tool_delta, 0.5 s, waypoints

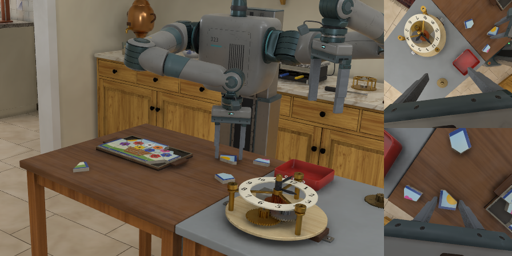R 147 586 1625, 0 100 0, -100 0 9, 69. L 376 324 1351, 0 100 0, -27 0 96, 125. Base. Camera 607, 1 29 96, 100 -4 0

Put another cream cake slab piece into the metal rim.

R500500498500500500483 L500500500500500500500 B500500500
